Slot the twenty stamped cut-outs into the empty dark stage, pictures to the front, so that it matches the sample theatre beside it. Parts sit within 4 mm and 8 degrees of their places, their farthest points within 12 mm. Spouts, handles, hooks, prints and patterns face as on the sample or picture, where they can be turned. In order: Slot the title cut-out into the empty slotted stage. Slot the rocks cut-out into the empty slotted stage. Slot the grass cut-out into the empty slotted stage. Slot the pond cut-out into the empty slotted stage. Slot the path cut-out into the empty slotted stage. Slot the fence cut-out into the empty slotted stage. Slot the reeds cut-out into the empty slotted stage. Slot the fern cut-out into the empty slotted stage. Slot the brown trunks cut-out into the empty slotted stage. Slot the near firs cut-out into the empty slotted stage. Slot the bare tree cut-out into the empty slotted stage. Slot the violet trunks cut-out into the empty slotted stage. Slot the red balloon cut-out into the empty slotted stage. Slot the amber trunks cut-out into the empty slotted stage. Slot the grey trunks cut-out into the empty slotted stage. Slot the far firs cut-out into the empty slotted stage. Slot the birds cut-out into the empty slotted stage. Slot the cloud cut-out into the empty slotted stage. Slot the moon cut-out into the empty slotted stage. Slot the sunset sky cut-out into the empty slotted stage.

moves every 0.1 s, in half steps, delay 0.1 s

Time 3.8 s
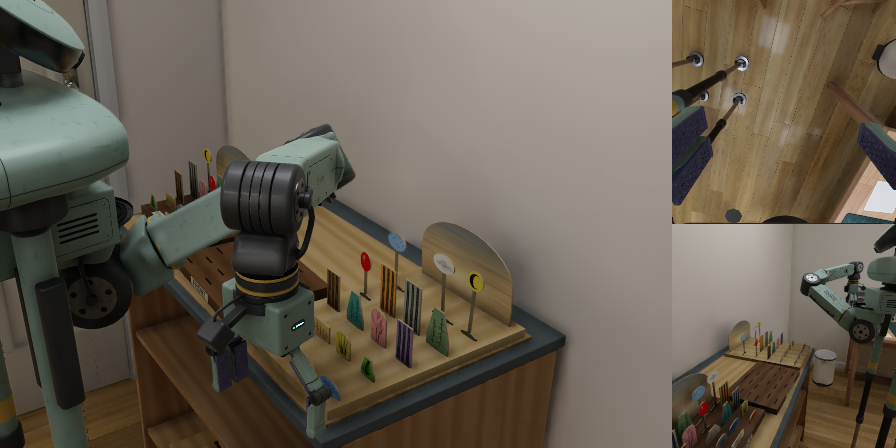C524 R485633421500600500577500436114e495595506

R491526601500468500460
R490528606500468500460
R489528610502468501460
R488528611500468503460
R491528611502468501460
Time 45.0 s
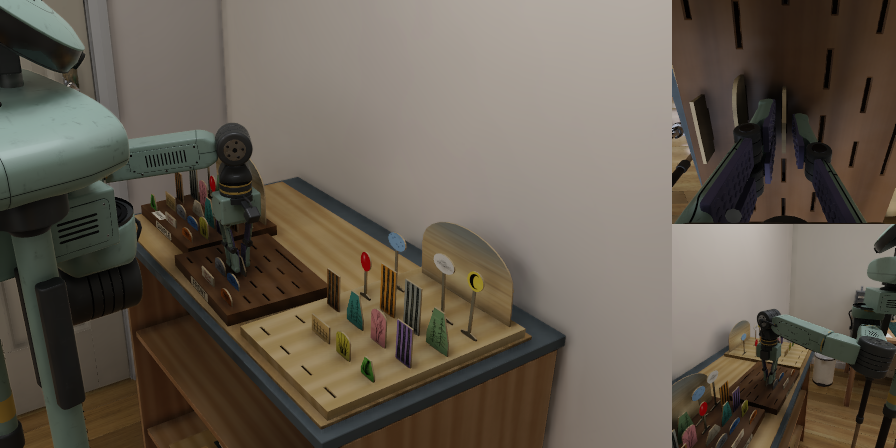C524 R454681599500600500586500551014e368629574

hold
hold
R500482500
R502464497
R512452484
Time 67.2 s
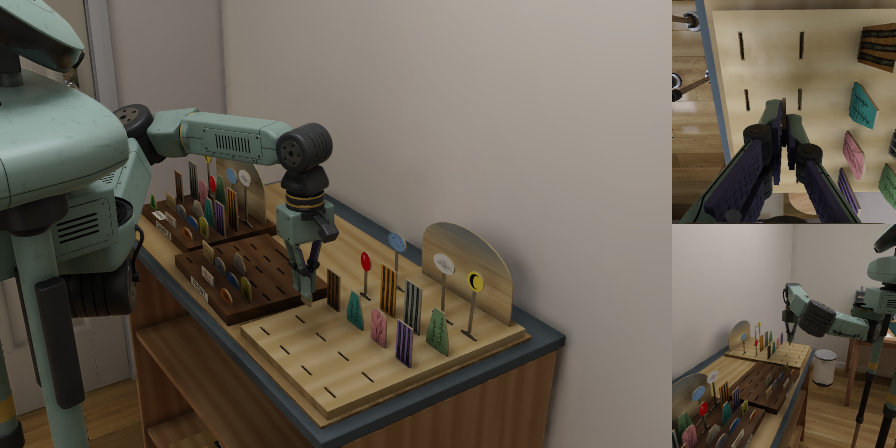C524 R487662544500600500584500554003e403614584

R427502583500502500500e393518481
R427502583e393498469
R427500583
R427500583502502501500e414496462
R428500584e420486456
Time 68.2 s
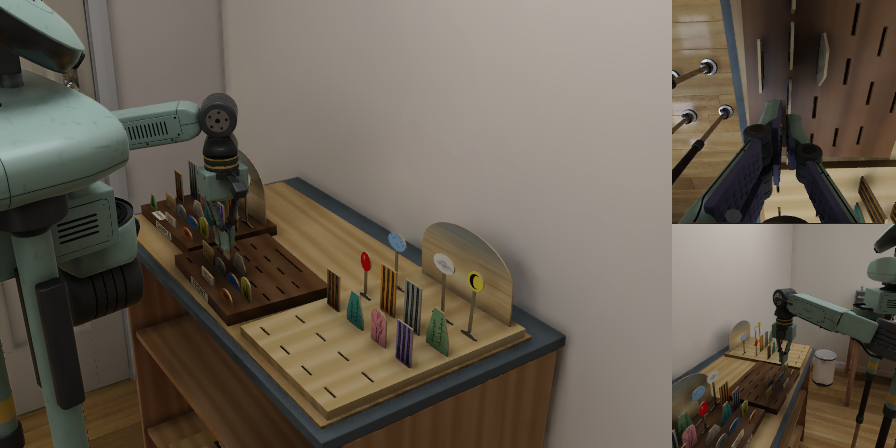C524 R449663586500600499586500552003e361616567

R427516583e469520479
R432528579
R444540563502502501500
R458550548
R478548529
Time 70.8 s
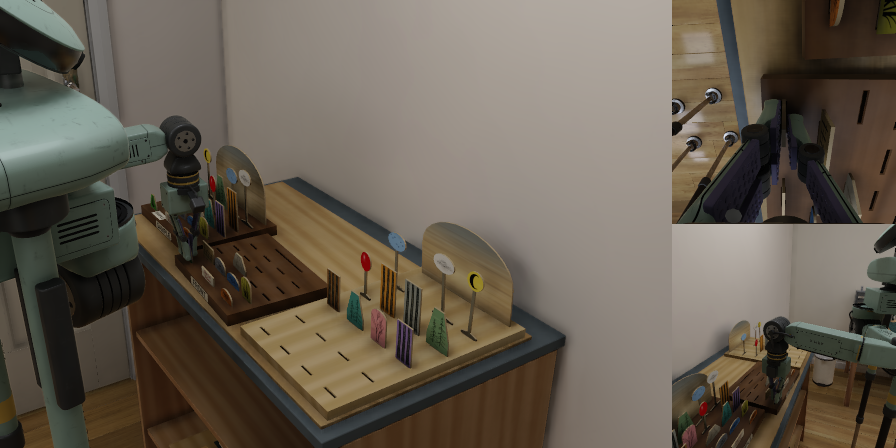C524 R427681611500600500586500551013e352627561

hold
hold
hold
hold
hold
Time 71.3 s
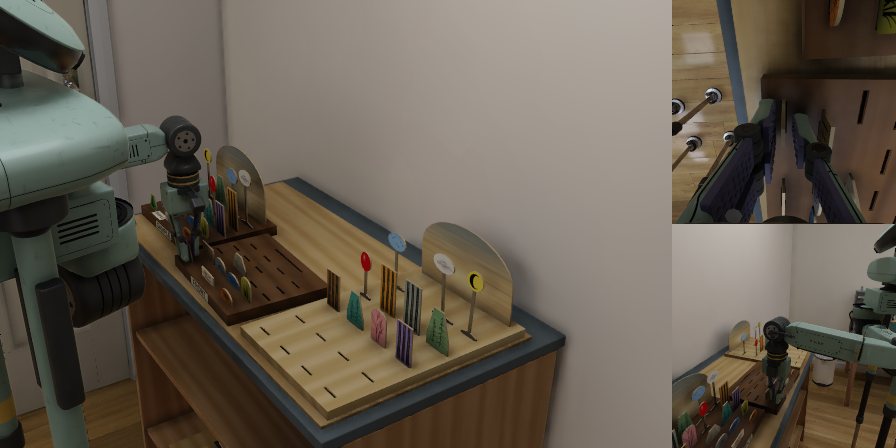C524 R427681611500600500586500551014e352627561

hold
R500484500
R501464498
R505450496
R513446493
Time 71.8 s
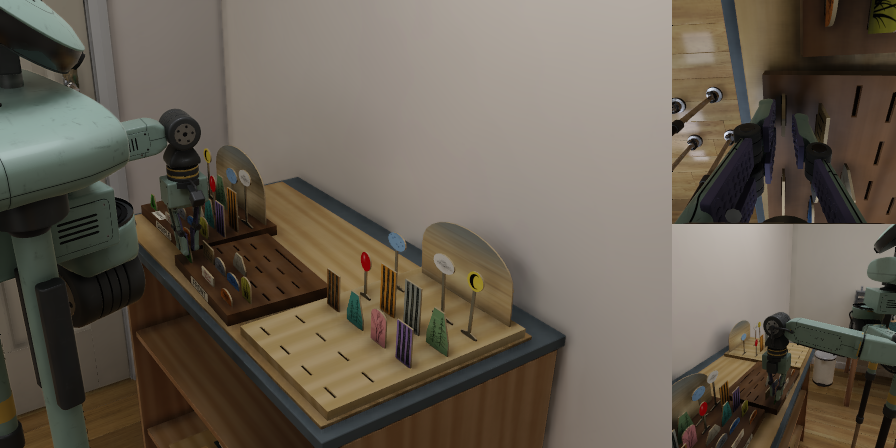C524 R427675610500600500586500551014e352624561

R538454476
R565466461500498500500
R583476450
R588484447498498499500
R590488445498498499500
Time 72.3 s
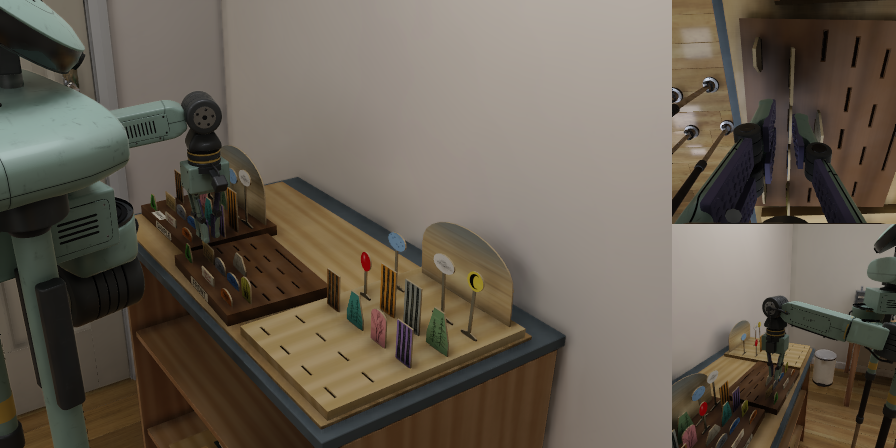C524 R444666600500600500586500552014e361617567

R590488445
R591486446500498500500
R591486446
R591486446
R591486444498498499510
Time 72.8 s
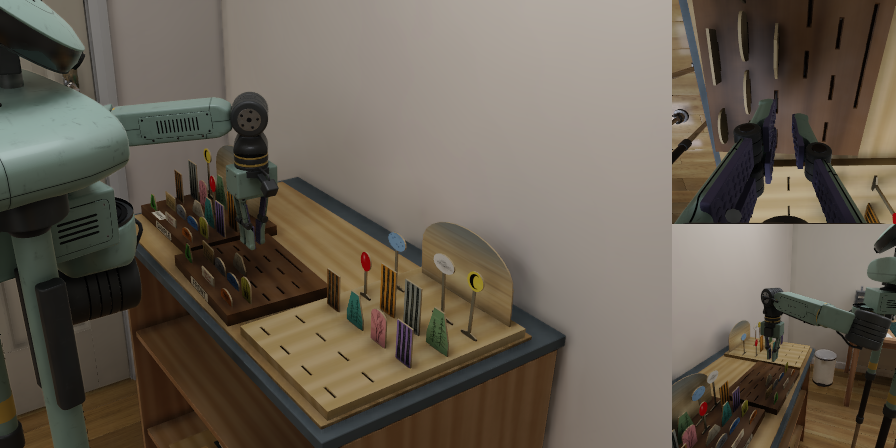C524 R468662586499600500585500553014e379611576

R590486445
R588488447
R590488445501498498500
R588490447
R579500452500498500500
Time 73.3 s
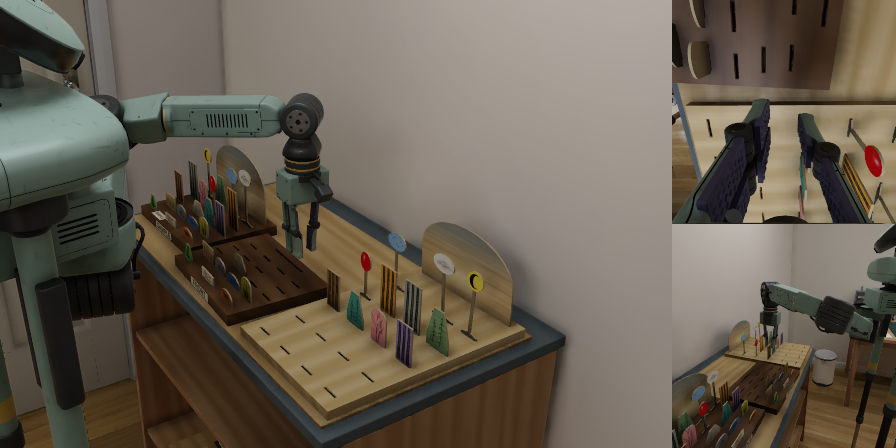C524 R492659572500600501584500555024e403605581

R566512460498498499500
R541520476
R519522489
R505516496
hold
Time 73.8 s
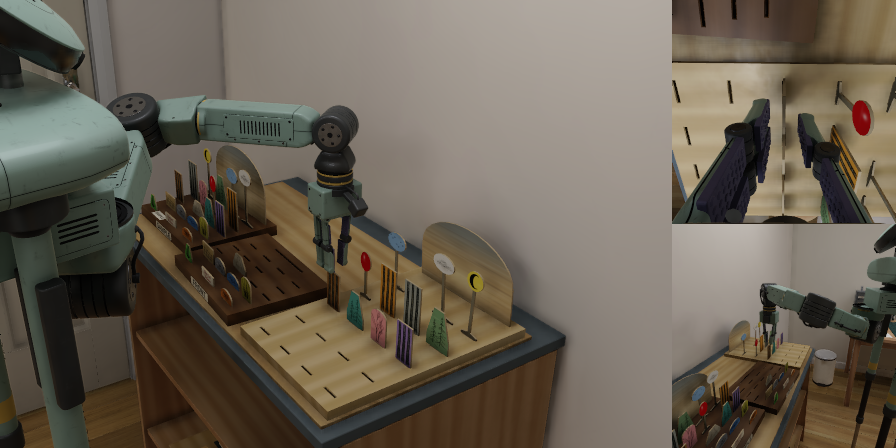C524 R503663565500600500583500555024e414606582

hold
hold
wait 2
R500524500
R500546500
R500544500
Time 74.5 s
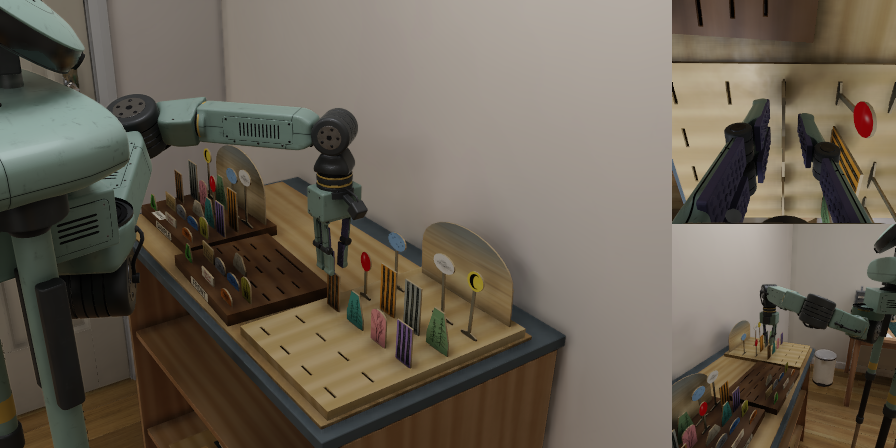C524 R502667565500600500583500555024e414608583

R500528500500500500476
R500514500
R500508500
hold
hold
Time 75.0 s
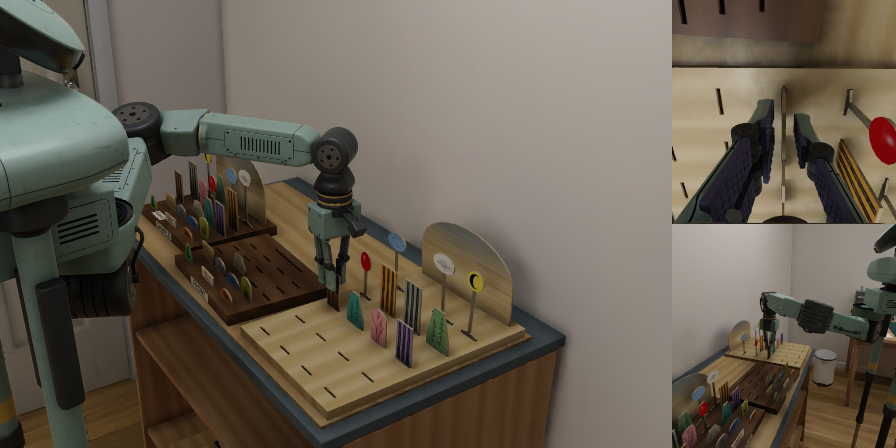C524 R502672566500600500583500555009e414610583

hold
R500496500
R500480500
R500466500
R500472500
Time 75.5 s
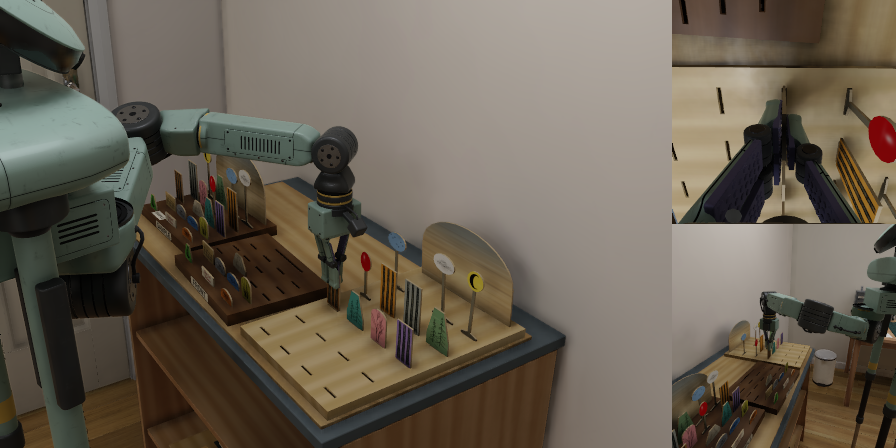C524 R502670566500600500583500555002e414609583

R500490500
hold
hold
hold
R499498502
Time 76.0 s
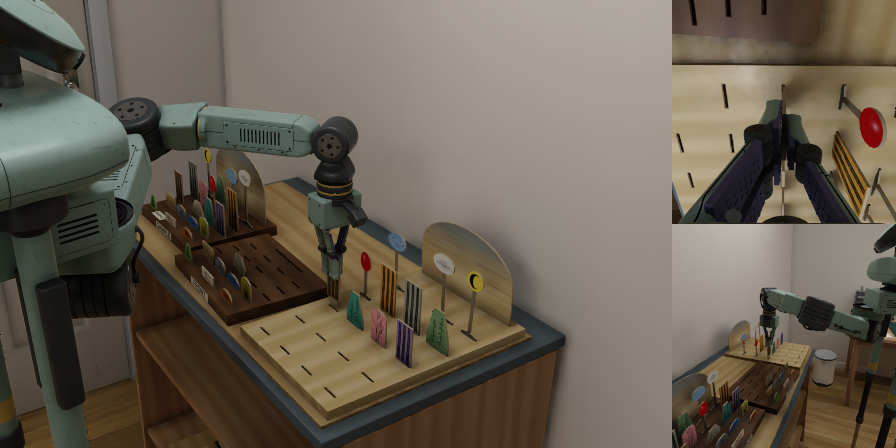C524 R502667566500600500583500555002e414608583

R492486507
R483474515
R461474538500502500500
R438482558
R424490570500502500500
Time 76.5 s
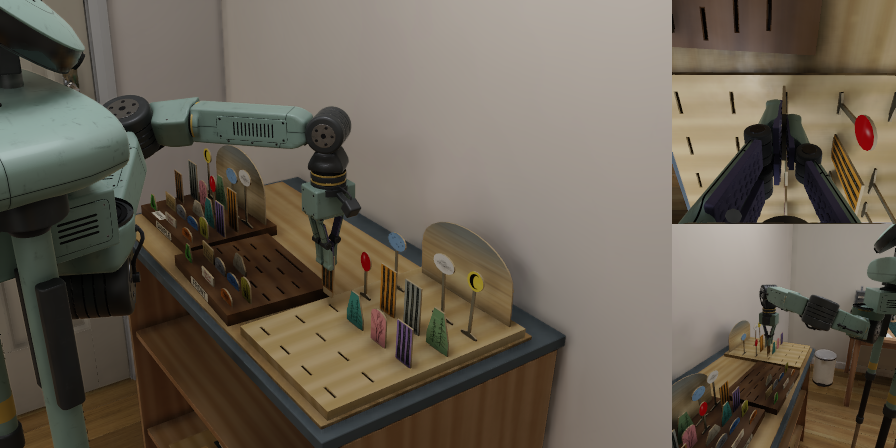C524 R496663571500600500584500555002e404607582

R420494575
R419496576
R416496577502502501500
R420498575
R419498576499502502500
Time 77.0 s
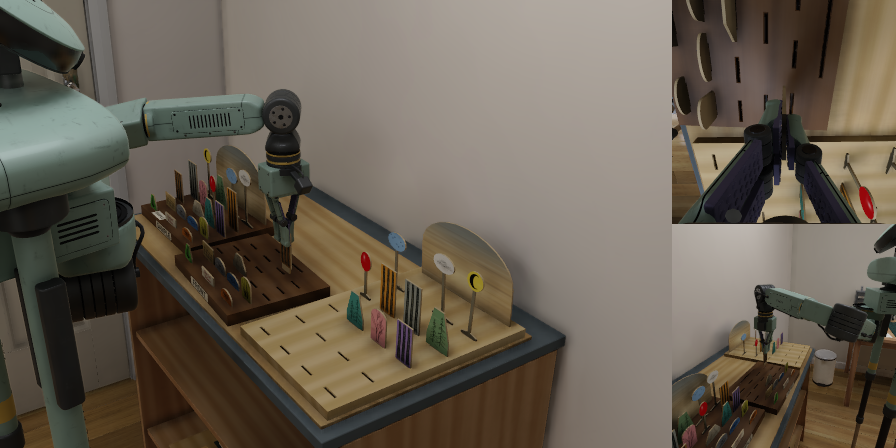C524 R474661591501600500585499553002e384611578

R420498575499502502500
R420496575502502501500
R417496575502502501500
R417500575502502501500
R427510570
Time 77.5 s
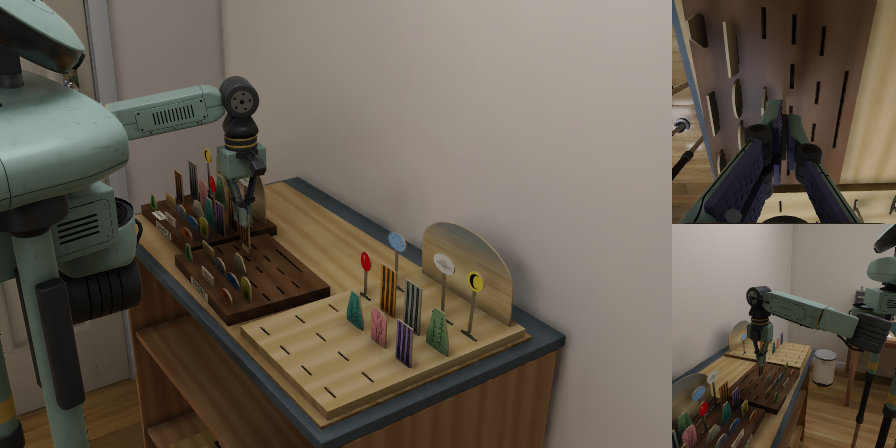C524 R452660611500600499586500552002e371615573

R442518556502502501500
R462524536
R481526518
R494518505
hold
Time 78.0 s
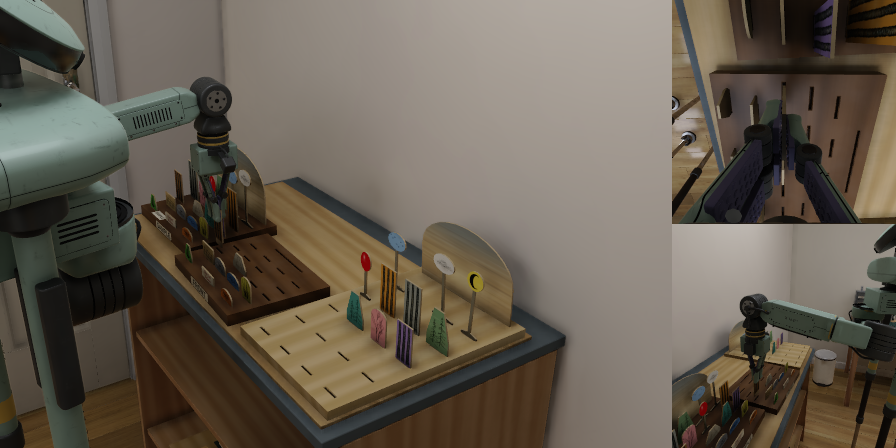C524 R441666622500600500586500551002e367619572

hold
hold
R503502500
R504506498
R502510497
R501512498
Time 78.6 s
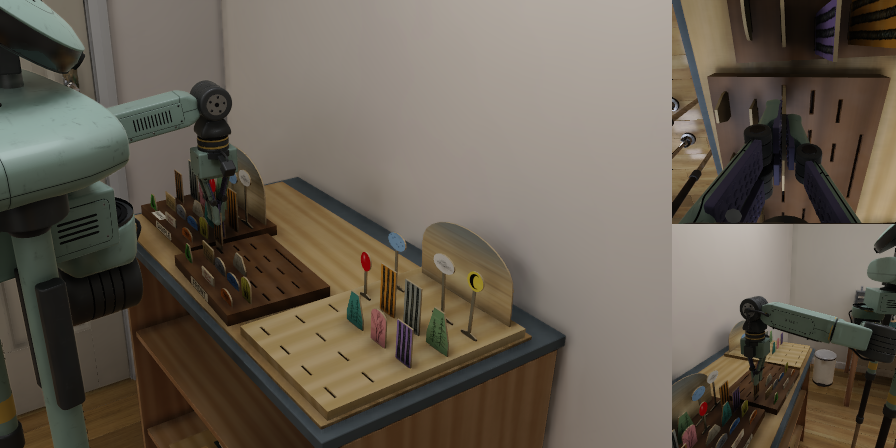C524 R441667622500600500586500551002e367619572

R500512500
R500512500
R500512500
R500512500
R500510500
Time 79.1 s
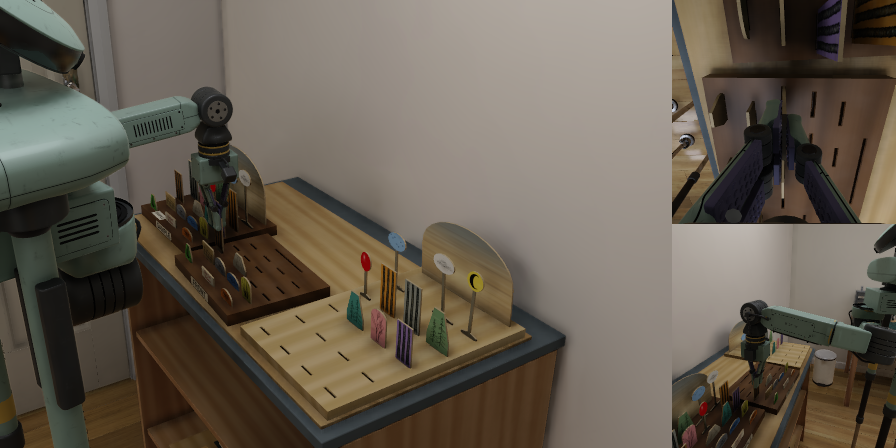C524 R441670622500600500586500551002e367620572

R500506500
hold
hold
R500500500500500500510
R500500500500500500508
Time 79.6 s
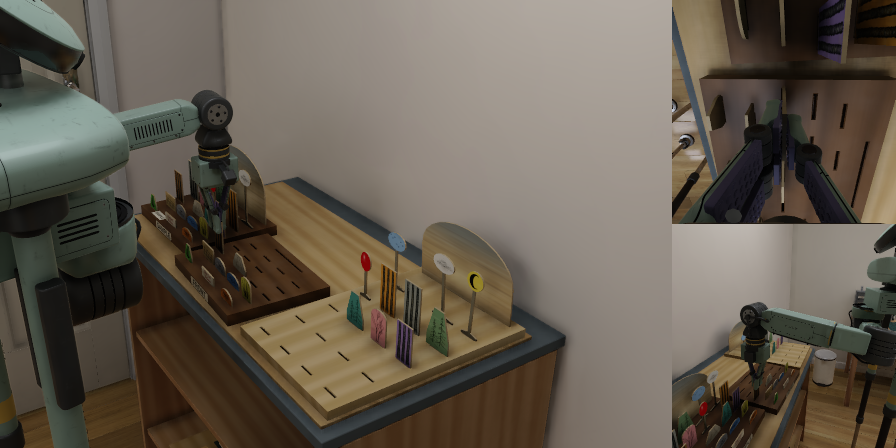C524 R441671622500600500586500551002e367621572

hold
hold
hold
hold
hold
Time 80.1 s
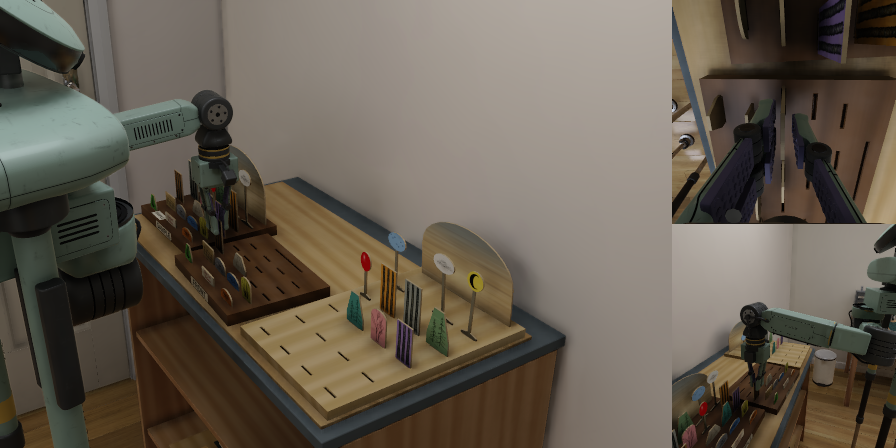C524 R441671622500600500586500551014e367621572

hold
hold
R500484500
R500464500
R502450497
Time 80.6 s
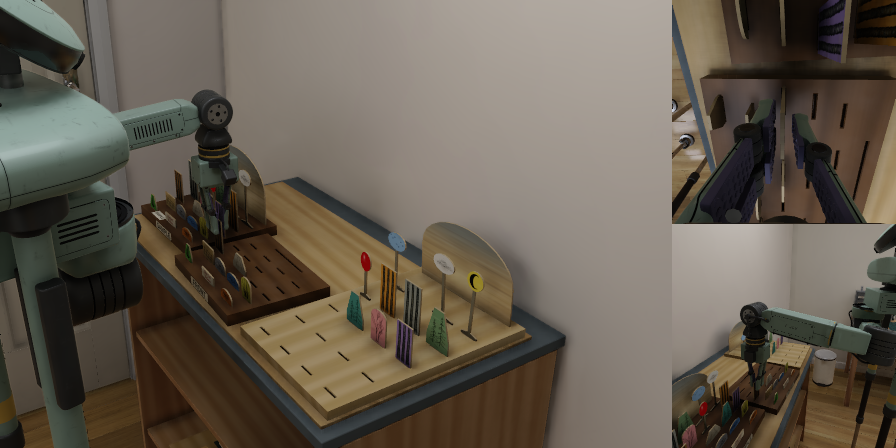C524 R441669622500600500586500551014e367619572

R511448489
R533460467
R554476446
R567492433500498500500
R573500427
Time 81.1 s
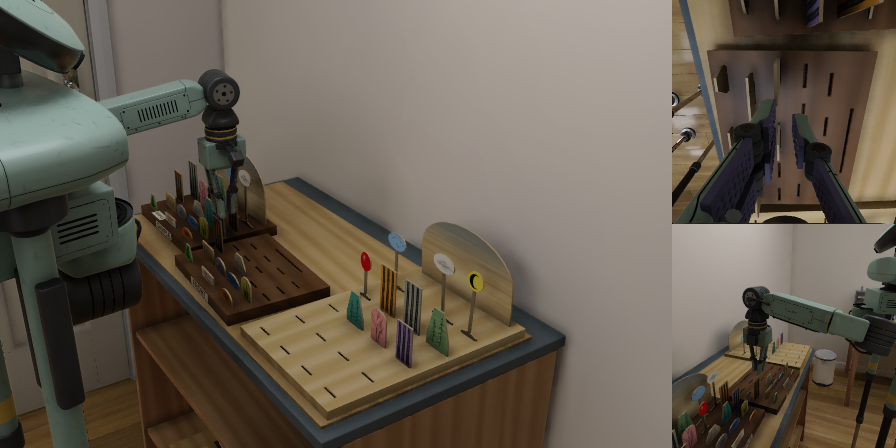C524 R450659613500600501586500551014e371614573

R575502424498498499500e535484514
R575502424498498499500
R575502421
R573500425
R577500423498498499500
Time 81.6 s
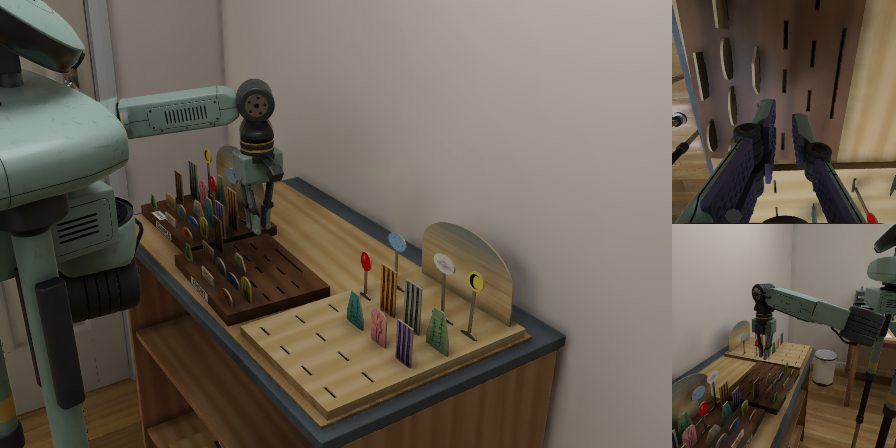C524 R470659593500600500585500552014e383609577

R577502423
R575502424500498500500
R574502426500498500510
R574502426
R575500424498498499500
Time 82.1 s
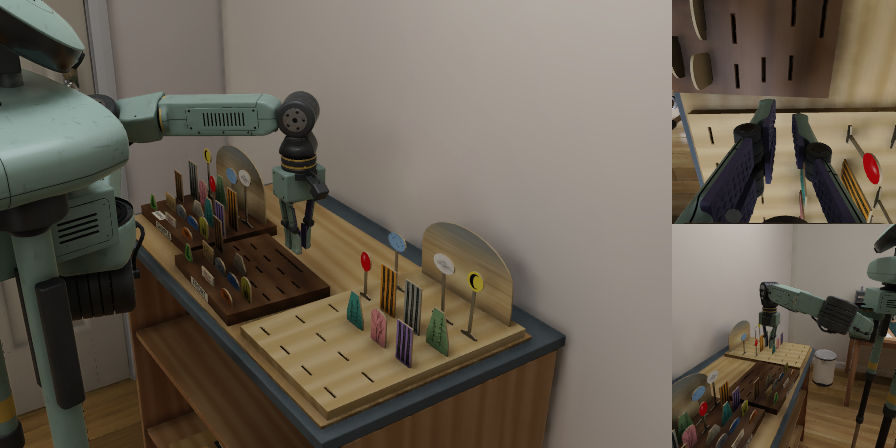C524 R490660573499600501584500554015e403605581

R575500424e585502507
R571504426e587520508
R567514433e582520505
R554522446
R534526466500498500500
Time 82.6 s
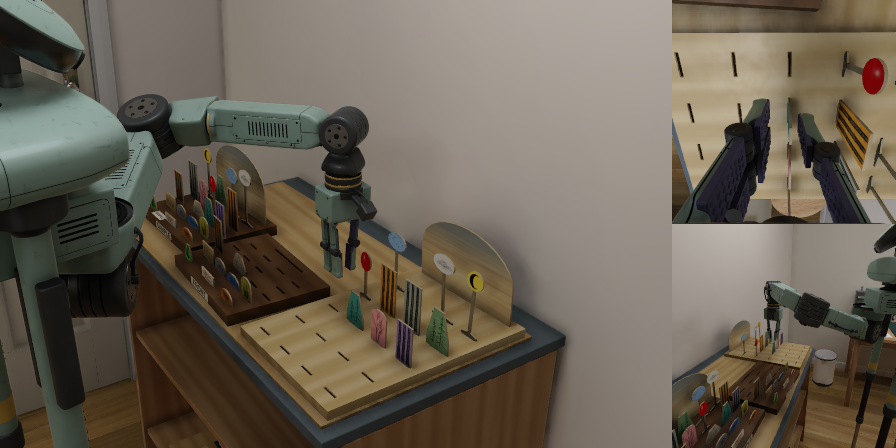C524 R509661554500600500584500555024e425607582

R515526484
R505518496
hold
hold
hold
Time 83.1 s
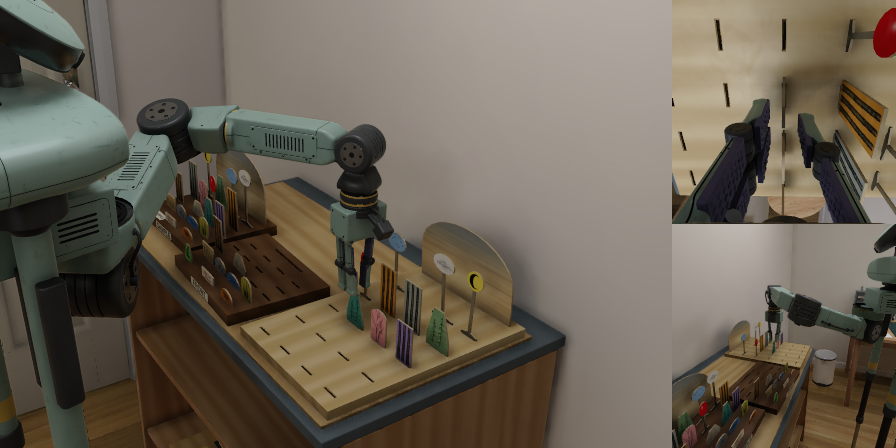C524 R512666551499600500583500555024e428608582

hold
R500524500
R500544500
R498544499
R500528500501500498476
R500516500
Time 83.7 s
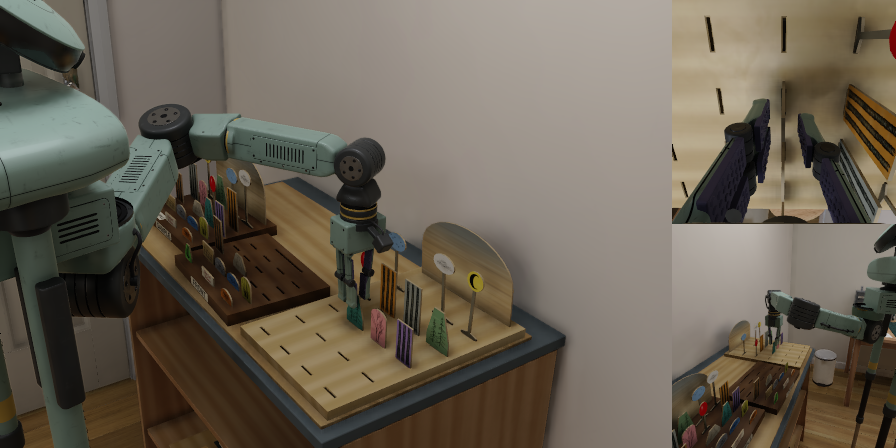C524 R512673551500600500583500555024e428612583

hold
R500502500
hold
hold
R500496500
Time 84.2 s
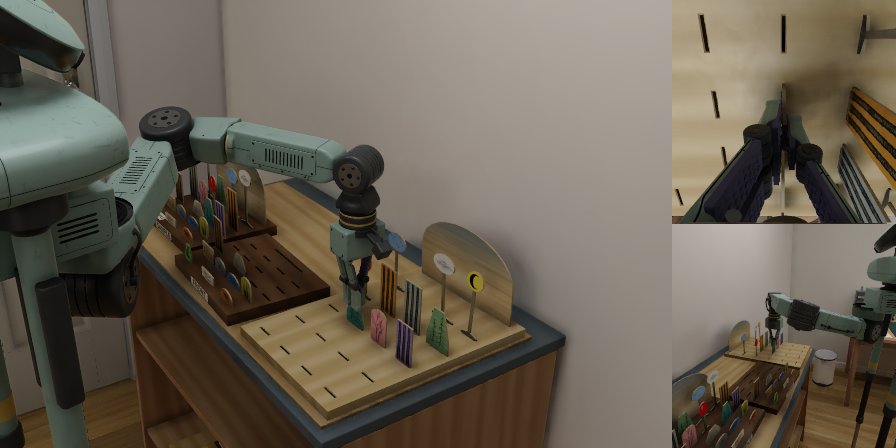C524 R512675551500600500583500555003e428612583

R500480500
R500466500
R499474502
R500490500
hold
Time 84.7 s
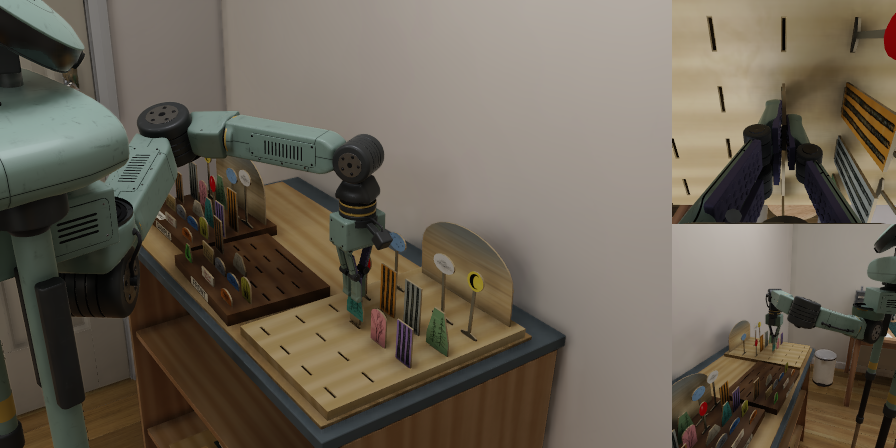C524 R512670551500600500583500555003e428610582

hold
R490490507
R475482519
R449482537500502500500
R428488551
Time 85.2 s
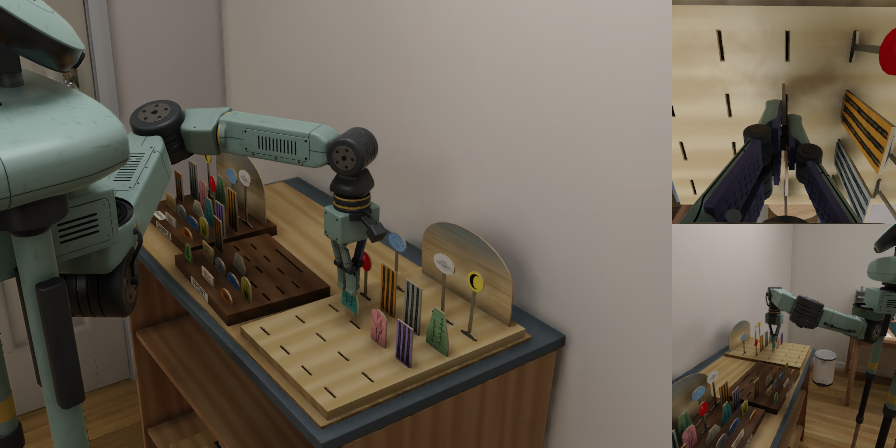C524 R507667555500600501584499555003e421609583

R414490560499502502500
R411490560499504502500
R409492564
R411492563499502502500
R411492563499502502500
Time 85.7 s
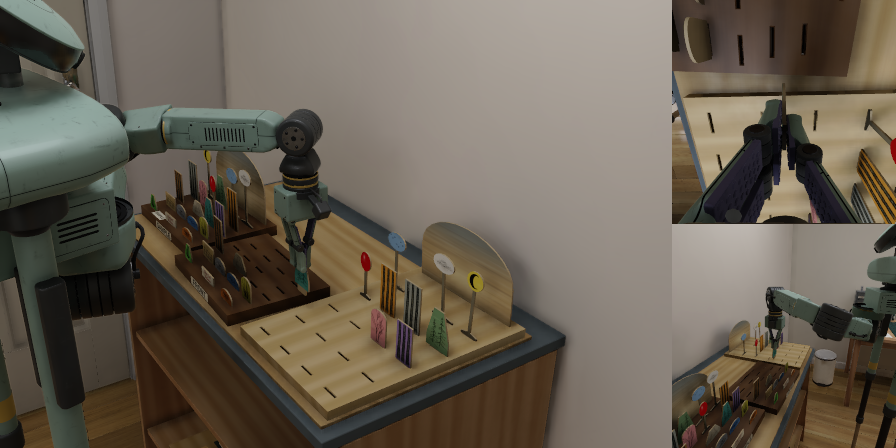C524 R483664571501600500585500553003e393612581

R409494564502504501500
R419504556
R432514549
R457522533
R478526516
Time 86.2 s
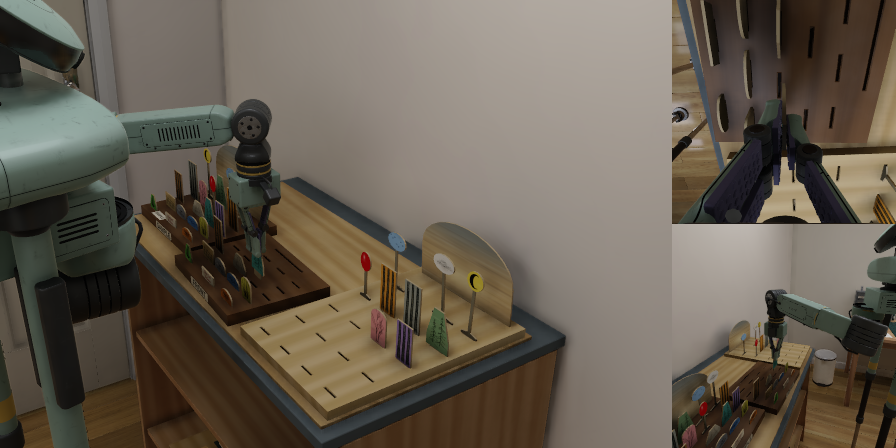C524 R464666585500600500586500551003e374617575

R494518505500502500500
hold
R500500500
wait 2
R500504500
R500508500
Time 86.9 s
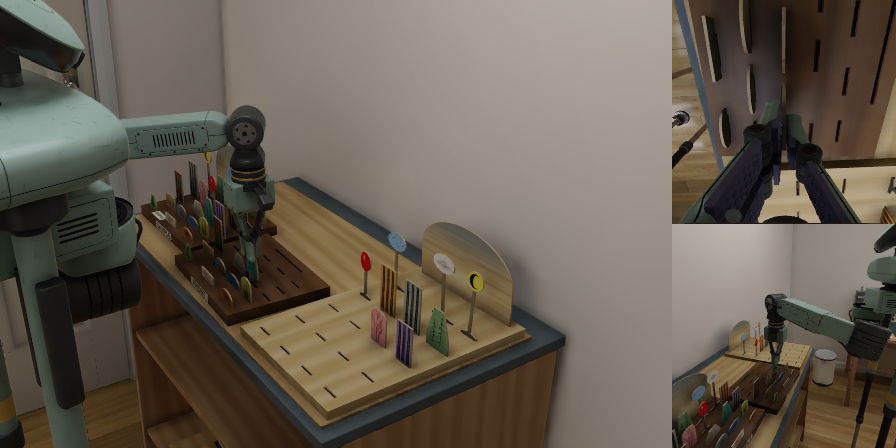C524 R463669585500600500586500551003e373619575

R501512498
R501512498
R500512500
R500512500
R500512500
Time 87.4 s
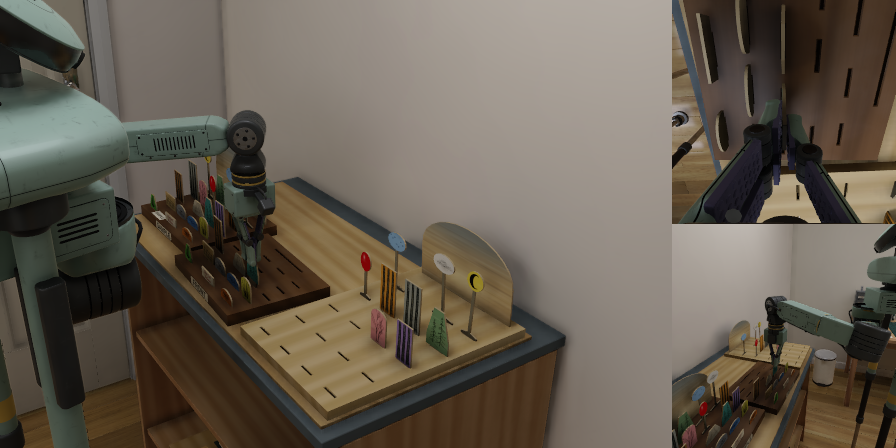C524 R463672585500600500586500551003e373620576

R500510500
R500508500
hold
hold
R500502500500500500510
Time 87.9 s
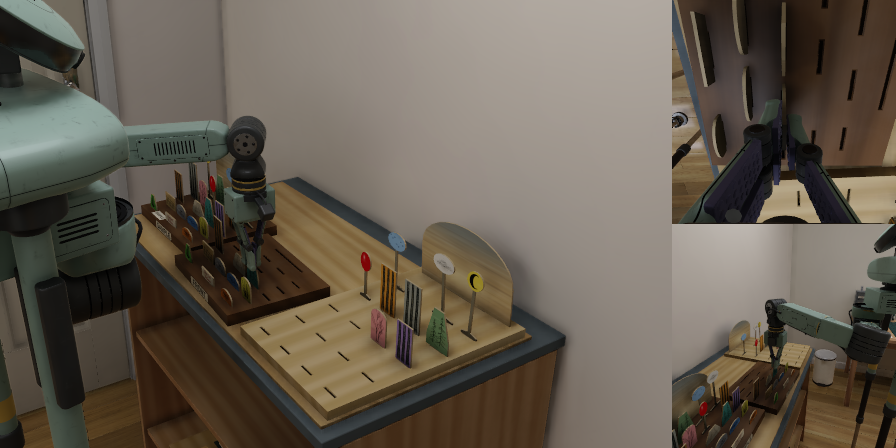C524 R463673585500600500586500551003e373621576

R500502500500500500508
hold
hold
hold
hold
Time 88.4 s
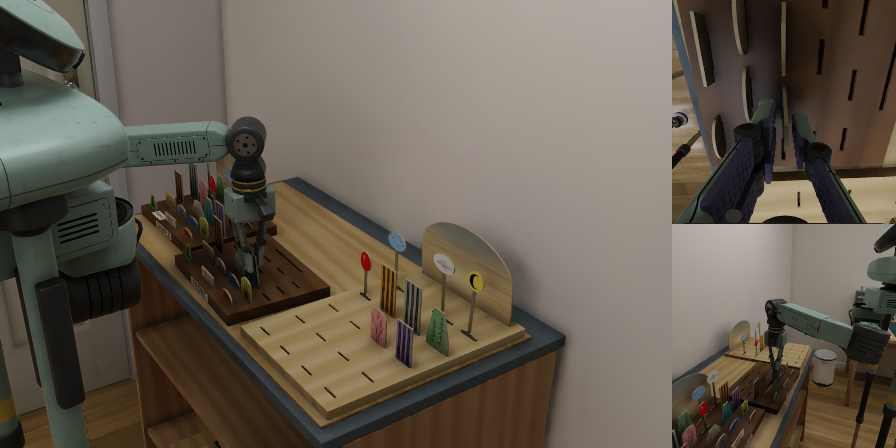C524 R463674585500600500586500551014e373621576

hold
hold
hold
R500482500
R500464500
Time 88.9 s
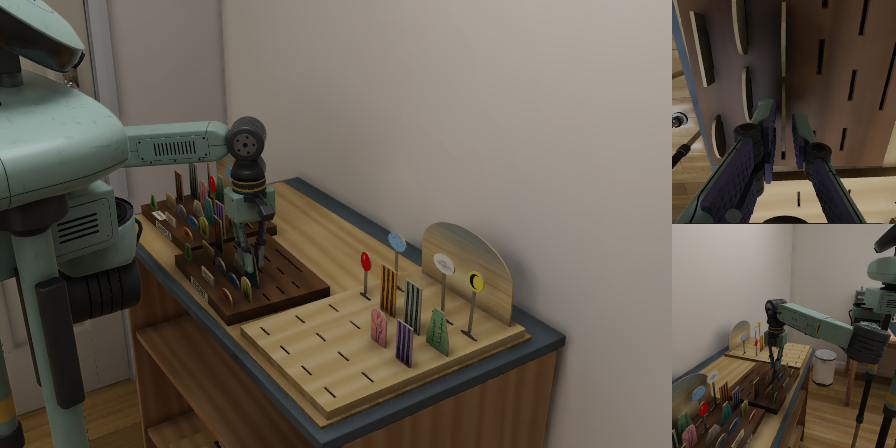C524 R463673585500600500586500551014e373620576

R504450498
R512448491
R535460471499498502500
R558476451
R573490437500498500500
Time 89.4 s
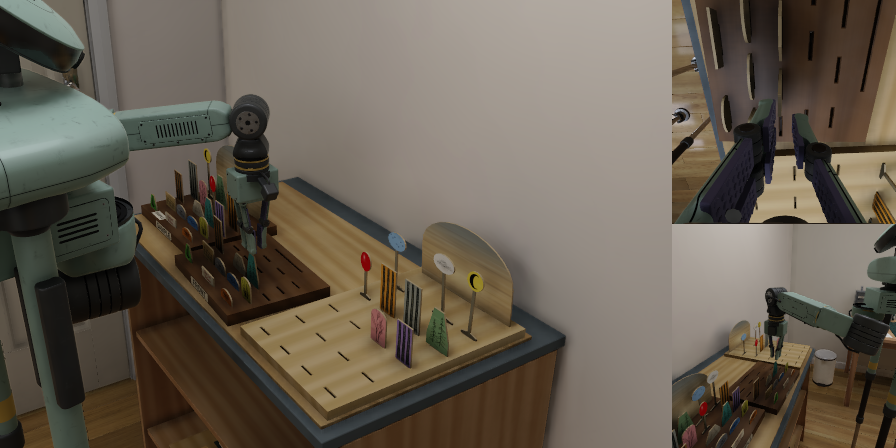C524 R468662581500600500586500551014e380613577

R579496432
R579498432500498500500
R583498430
R583498430498498499500
R582498432498498499510
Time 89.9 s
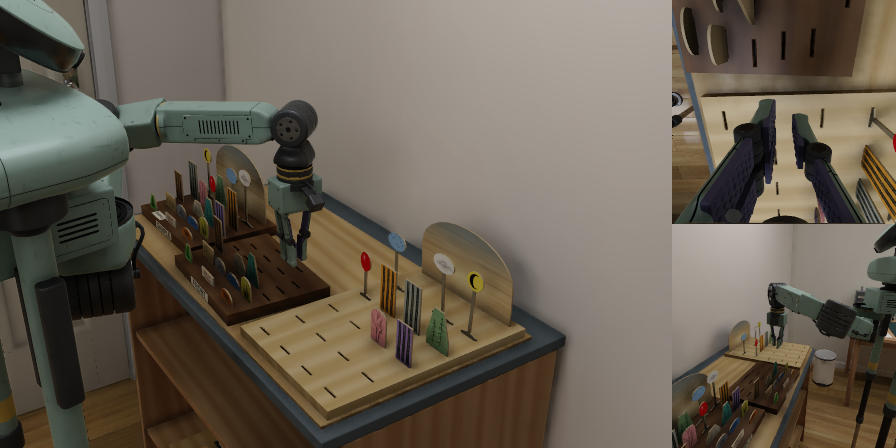C524 R489660563499600500585500553014e404607582

R579498432
R583500430501498498500
R583500430
R578500434498498499500e597508488
R569510442498498499500e589530492
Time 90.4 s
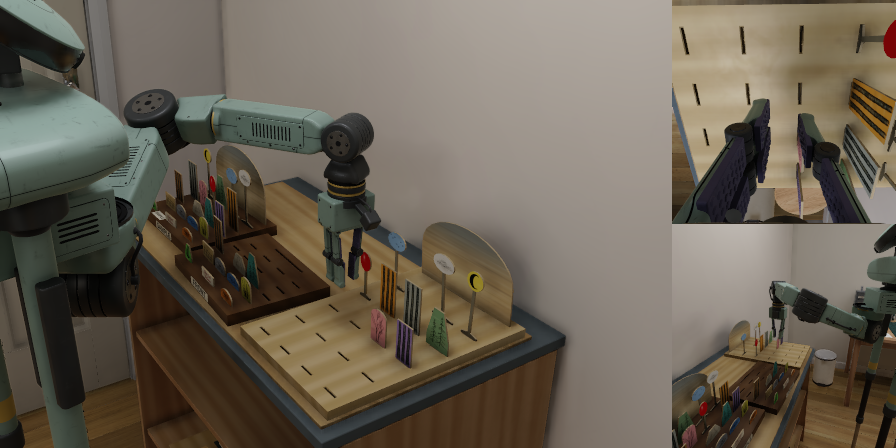C524 R511660545499600500584500554024e431604580

R556522453e572528492
R536526470501498498500e545518494
R517524485e520512497
R505516496e504508501
Re499502502
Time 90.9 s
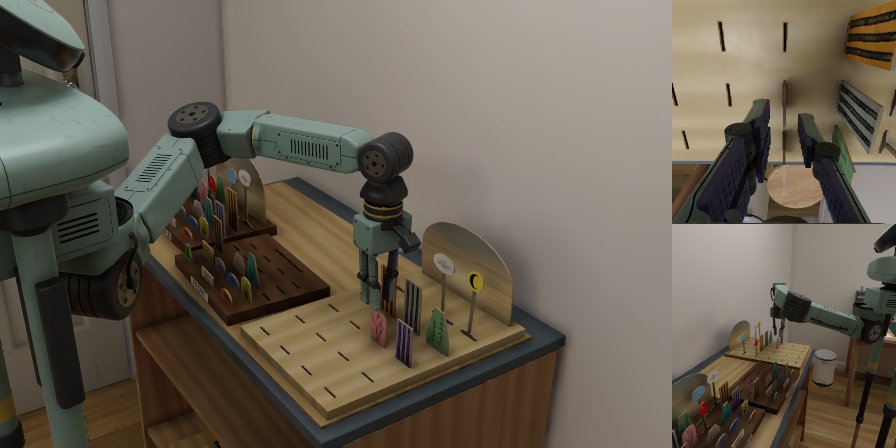C524 R522666536500600500583500555024e443609578

hold
hold
hold
hold
R500524500
R500546500
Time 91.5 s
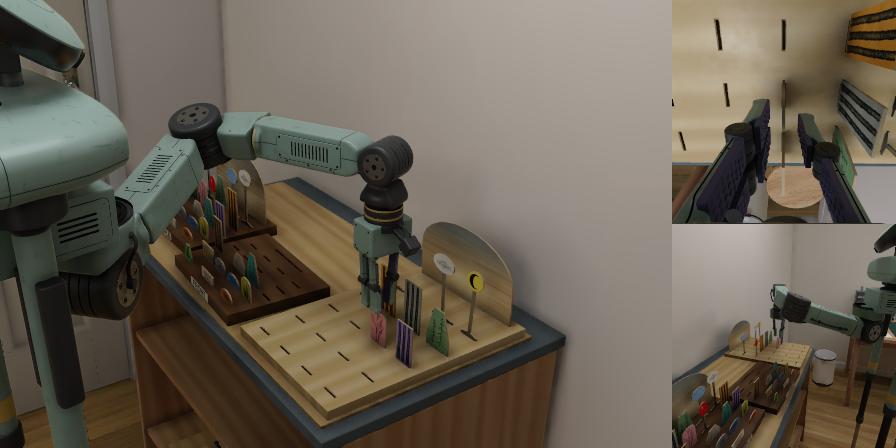C524 R522666536500600500583500555024e443610579

R500544500
R500528500500500500476
R500514500
R500508500
hold
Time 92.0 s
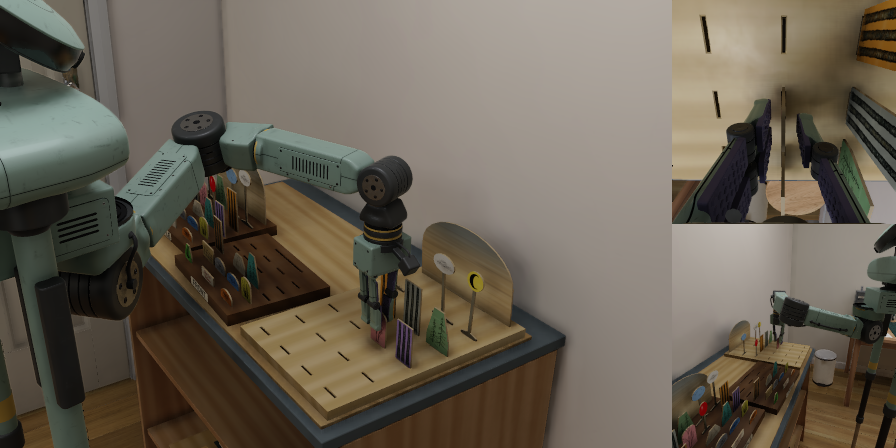C524 R522675536500600500583500555015e443613580

R500500500
hold
R500496500
R500480500
R500466500
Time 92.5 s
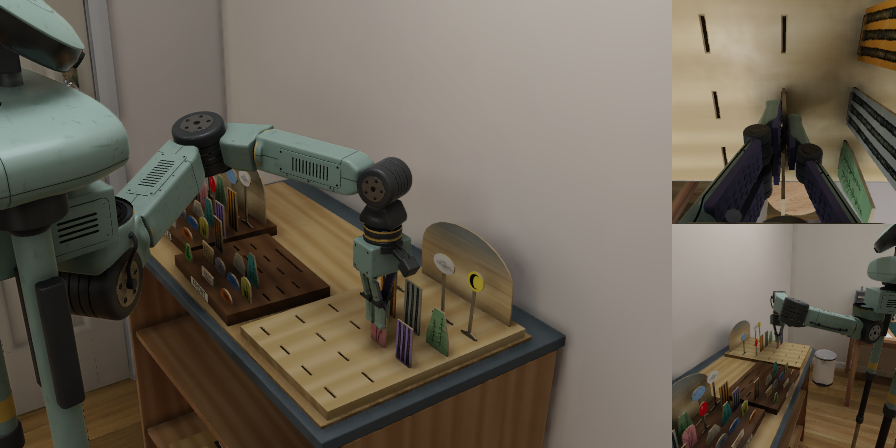C524 R522674536500600500583500555003e443612579

R500474500
hold
R500500500
hold
R497498500
R494490508
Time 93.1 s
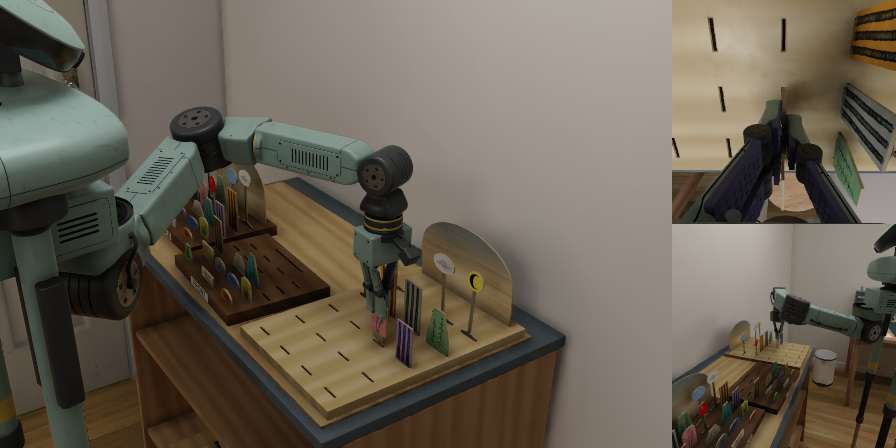C524 R522670536500600500583500555003e443611579

R484484521
R466484542498502499500
R447490563
R437494575
R432496579500502503500
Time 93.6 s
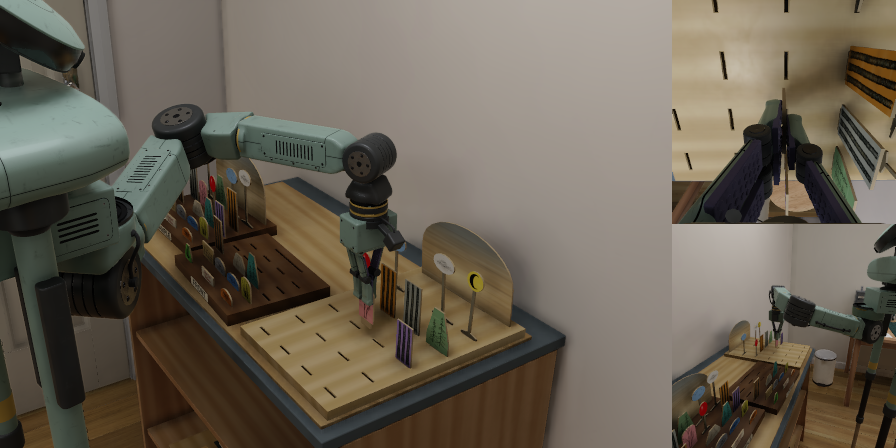C524 R513667546501600500584499555003e427611583

R434496580
R434496580
R432496582
R430494582500502500500
R434494580
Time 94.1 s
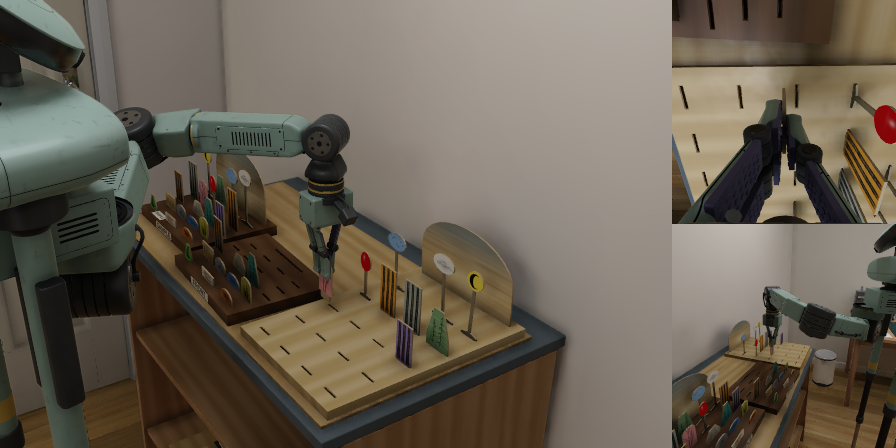C524 R495665568500600500584500554003e404614584

R435494579502502501500
R435496579
R432496582
R432496582500502500500
R431494581
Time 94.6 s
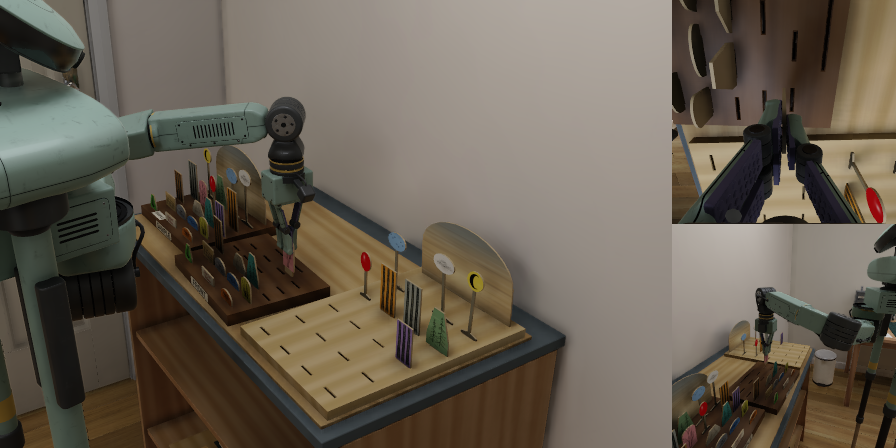C524 R477664590500600500585500552003e386617581

R434496580
R435498579502502501500e459492481
R442508569e467480480
R452516556e474490485
R469524537
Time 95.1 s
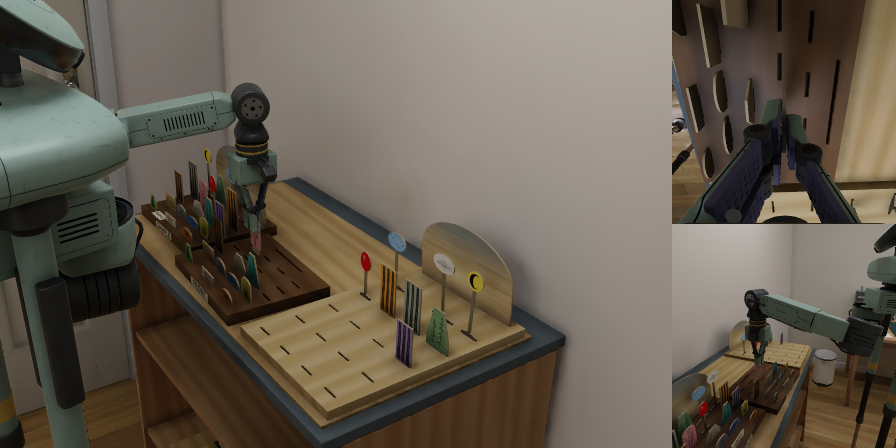C524 R460664609500600499586500551003e376616576

R485526519
R496516505
hold
R500500500
hold
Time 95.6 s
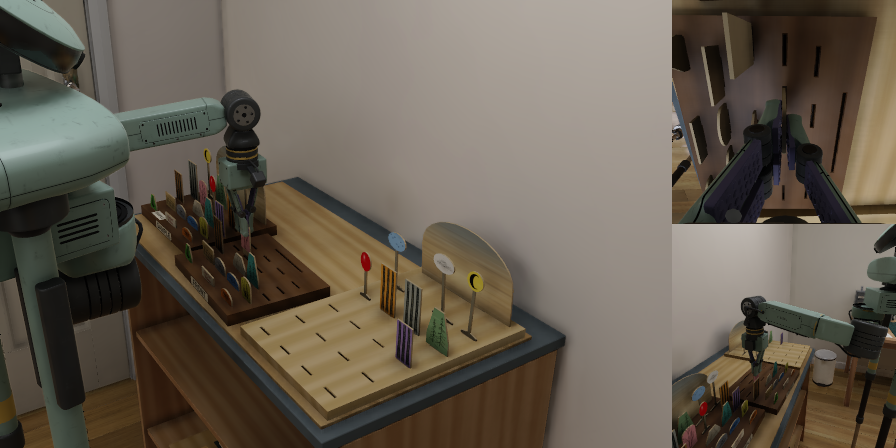C524 R457668613500600500586500551003e375618576

hold
R500504500
R502510501
R502512501
R500512500
R500512500
